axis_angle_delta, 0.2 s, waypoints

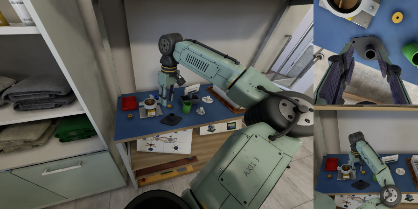R 682 -37 131, 0 0 -100, 64 -77 0, 40. Camera 241 2 452, 78 2 -63, 3 -100 0

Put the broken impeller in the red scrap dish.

position: 2.6 4.7 0.5; rotation: -0.80 0.37 -0.47 0.2
